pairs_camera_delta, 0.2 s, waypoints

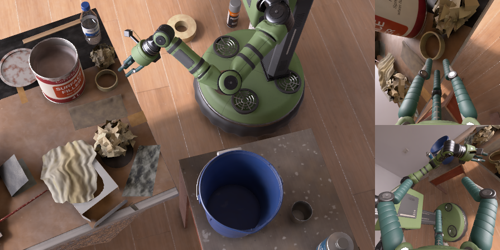R -122 -618 1881, 40 92 -6, -91 39 -10, 102. L -231 -205 1969, -65 45 61, 16 -71 69, 26. Camera 1774, 2 -42 -91

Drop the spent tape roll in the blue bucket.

R: position x=+0 y=+0 z=+0 | L: position x=-8 y=+2 z=+10 rotation rx=+0.3 ry=-0.4 rz=-0.2
